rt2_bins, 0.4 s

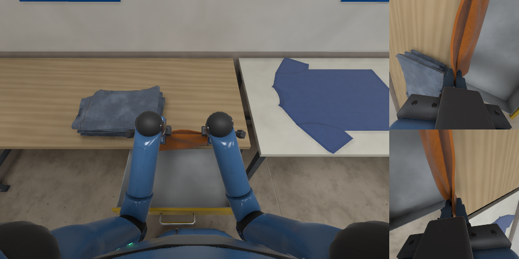R 507 -71 933, 44 0 -90, 90 0 44, 13. L 506 130 935, 44 1 -90, -90 0 -44, 9. Base. Head 0 55. Camera 103 0 1545, 57 0 -82, 0 -100 0

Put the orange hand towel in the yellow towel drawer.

0 114 134 122 128 128 128 229 114 134 122 128 128 128 236 128 128 128 128 128
